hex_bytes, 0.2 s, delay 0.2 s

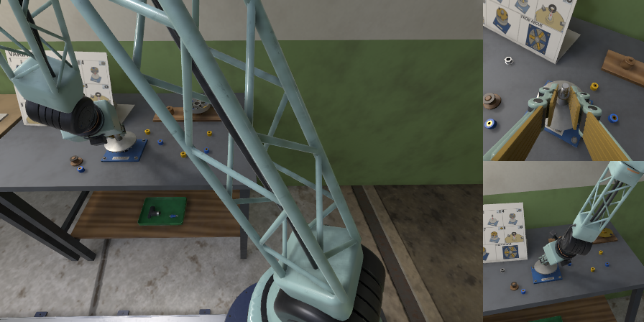R -451 506 605, -24 72 65, 94 0 35, 22. Base. Camera 607, 0 74 68, 100 0 0

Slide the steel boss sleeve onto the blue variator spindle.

8127FF7EE803807805A7A800800800
